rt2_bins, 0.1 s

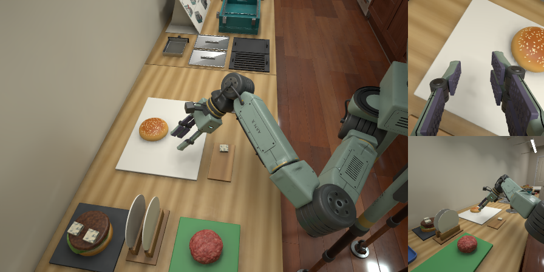R 722 241 96, 56 36 -74, 64 -76 12, 40. Base. Camera 422 703 729, 29 -60 -75, -91 -42 -1

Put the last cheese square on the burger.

0 113 117 125 125 130 117 171 128 128 128
